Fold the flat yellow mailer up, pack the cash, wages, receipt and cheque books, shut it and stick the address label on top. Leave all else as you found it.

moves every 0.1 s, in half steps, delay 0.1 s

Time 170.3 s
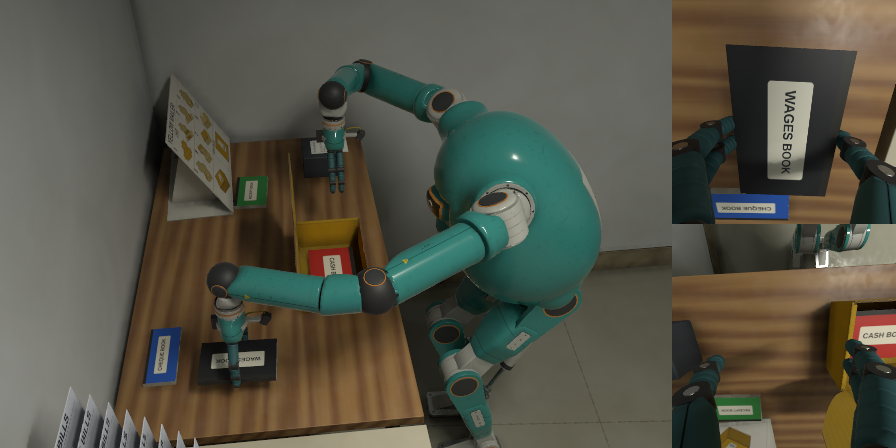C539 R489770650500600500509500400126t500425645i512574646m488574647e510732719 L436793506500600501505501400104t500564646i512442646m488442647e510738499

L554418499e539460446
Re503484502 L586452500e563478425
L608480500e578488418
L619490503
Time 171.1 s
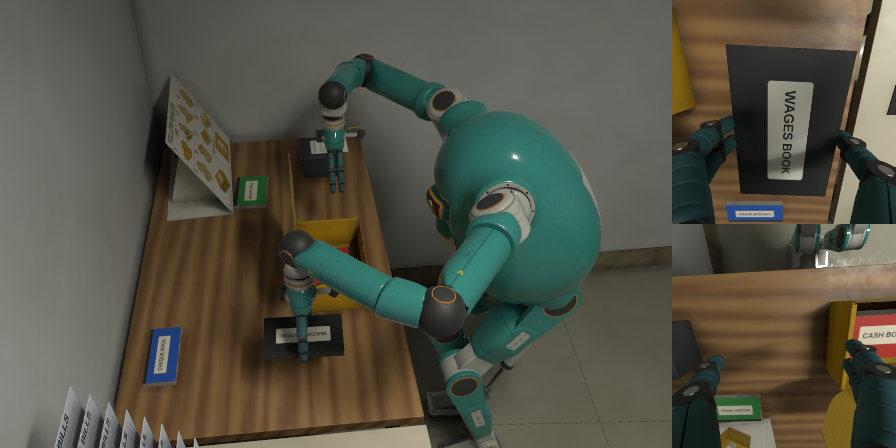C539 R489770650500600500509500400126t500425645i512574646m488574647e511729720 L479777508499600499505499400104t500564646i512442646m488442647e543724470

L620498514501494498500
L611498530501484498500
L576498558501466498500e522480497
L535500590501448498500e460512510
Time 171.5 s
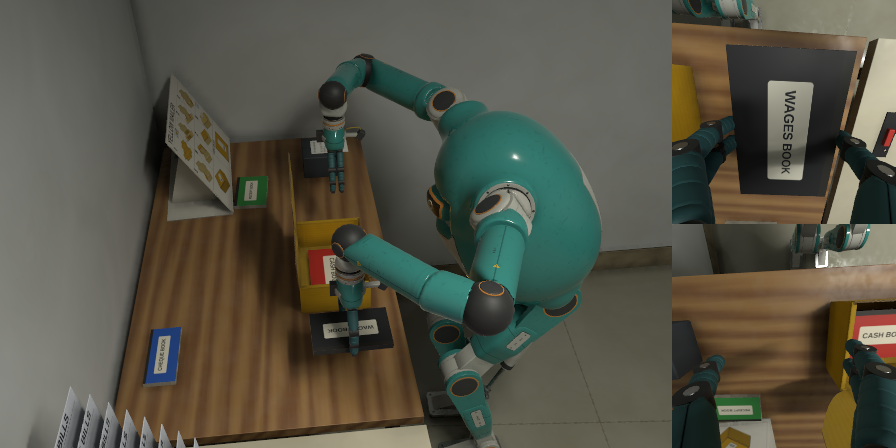C539 R490770650500600500509500400126t500425645i512574646m488574647e511729720 L501776514499600499518499402104t500564646i512442646m488442647e557717466

L500500606501440498500e411536525
L480500608501438498500e391542540
L476500607503438500500
L474498609502438501500
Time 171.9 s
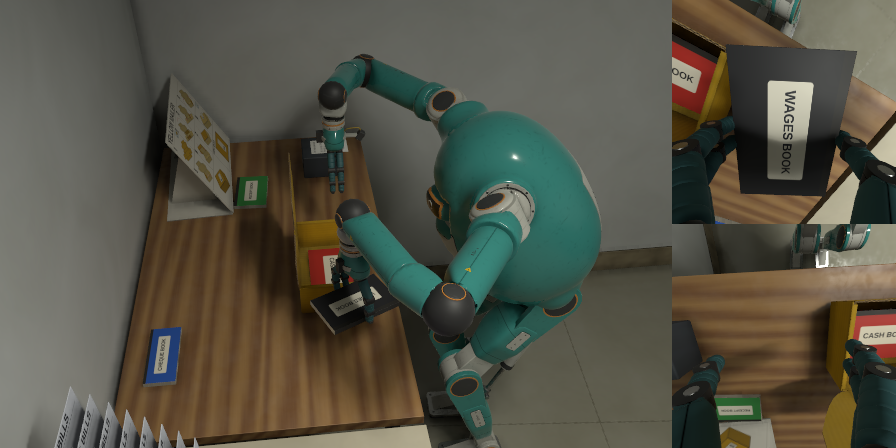C539 R489770650500600500509500400126t500425645i512574646m488574647e511729719 L498777538500600500560500420104t500564646i512442646m488442647e536725474

L474500609500436500500
L474500609500436500500
L474500606502436501500
R500500500500502500500t500503500i500497500m500497500 L474500606502436501500
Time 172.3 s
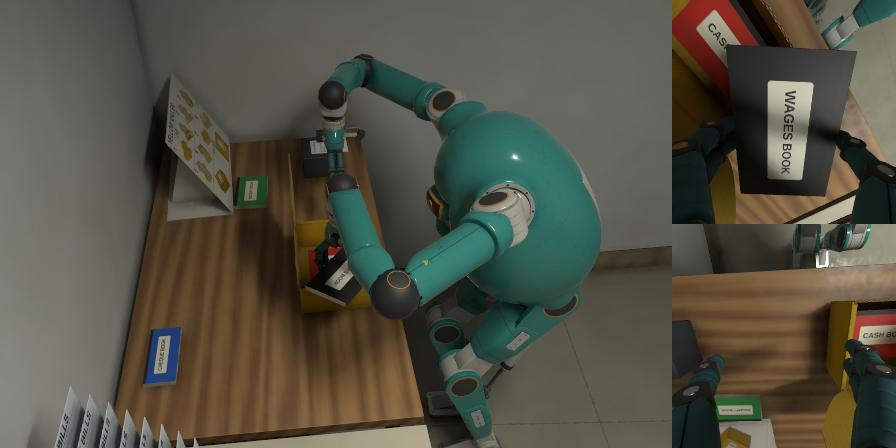C539 R489770650500600500509500400126t500425645i512574646m488574647e511729719 L493777562500600500590500456104t500564646i512442646m488442647e515730492

R498502503500514500500t500506500i500495500m500490500 L474498606502438501500
R494504508500530500500i500495500m500495500 L476500607502438501500e445498594
R491506515500546500500t500505500i500495500m500496500 L479522590502448501500
R489508517500556500500t500504500i500495500m500497500 L484548566502462501500
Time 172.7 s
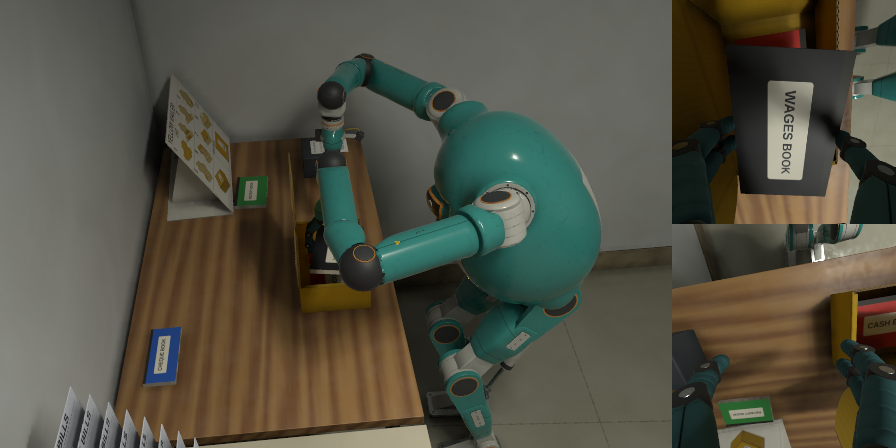C539 R489771651500600500494500400120t500431645i512569647m488567647e512729720 L488777582500600500600500495104t500564646i512442646m488442647e505730508

R488508516500562500500i500496500m500497500 L492572537502478501500
R488508516500562500500t500501501i500498500m500499500 L497584513
R488508516500562500500t500511503i500491502m500492502 L500578500
R488508516500562500500t500501500i500499500m500499500 L501562498
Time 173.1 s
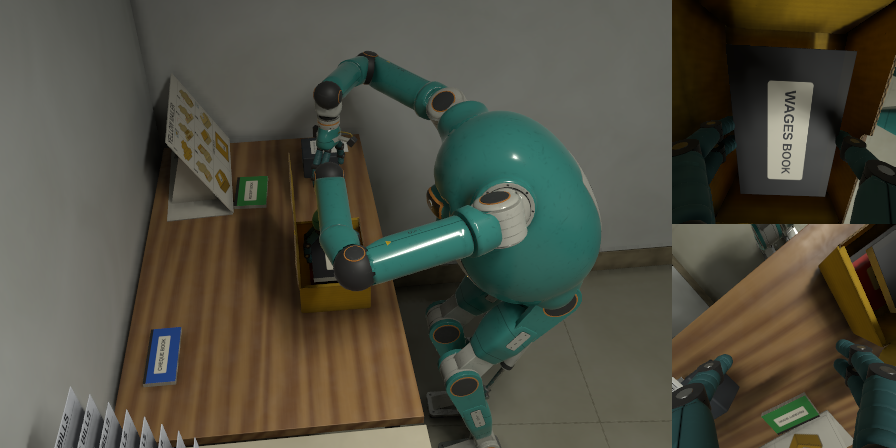C539 R486773655500600500445500417111t500435647i512563647m488563647e515728723 L486796588500600500600500509104t500564646i512442646m488442647e502741516

R487508517500560500500t500509501i500493501m500493501 L500542500
R487508517500560500500t500496498i500504499m500504499 L500530500500500500500t500478502i500518501m500518501
R484508521500562500500 L500516500t500491502i500507501m500507501
R480510523500562500500 Lt500501500i500499500m500499500
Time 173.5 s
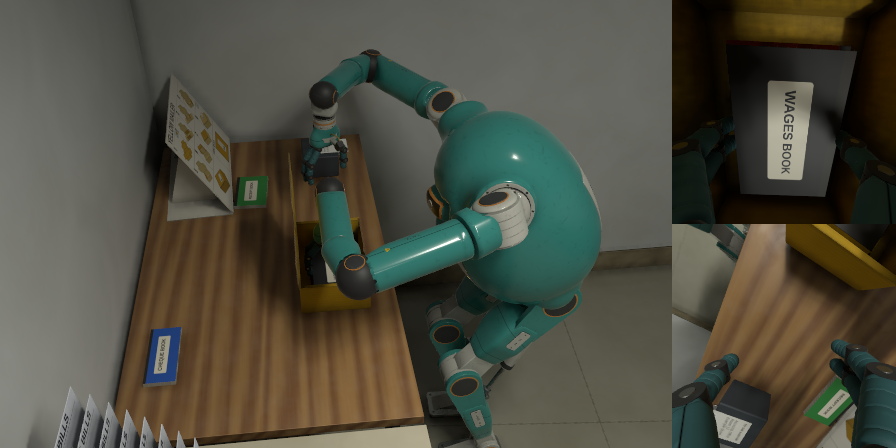C539 R483774659500600501413500450108t500437646i512562647m488562647e517727724 L486803588500600500600500509105t500564646i512442646m488442647e503745516

R466510527500560500500m500502499 Lt500502500i500498500m500498500
R454510533500558500500t500499500 Lt500502500i500497500m500497500
R433512542499544502500 Lt500503500i500496500m500496500
R414512550499528502500e490504493 L500498500t500505500i500493500m500493500
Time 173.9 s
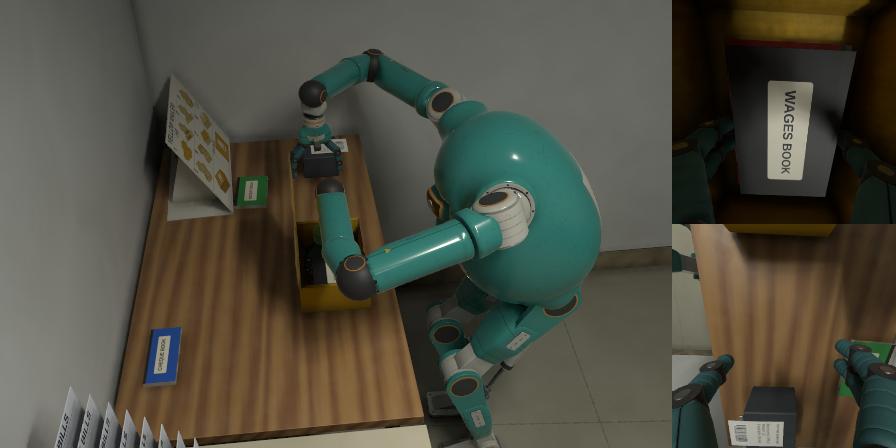C539 R472777667500600500401500489112t500435646i512564647m488564647e518728725 L486803588500600500600500508111t500567645i512439647m488439647e503745516

R403512551500514500500e478508483 L500488500t500502500
R397510552 L500472500
R394510552 L498446499t500498500e496464499
R394508552 L500422497e494450498
